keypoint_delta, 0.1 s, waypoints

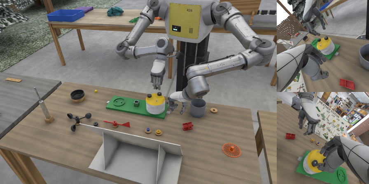R 78 668 966, 0 100 0, -45 0 -89, 33, tips 15 26 134, 25 75 135, 7 75 135, -11 44 71. L 158 716 796, 0 100 1, 75 1 -67, 33, tips 15 -26 134, 26 -75 135, 7 -75 136, -11 -44 71. Base. Camera 847, -4 59 81, 100 7 0

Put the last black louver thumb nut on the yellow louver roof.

R500493501497500495501500503t500500500i500500500m500500500r500500500 L500500500503500497497500504t500500499i500500500m500500500r500500500 B500500500
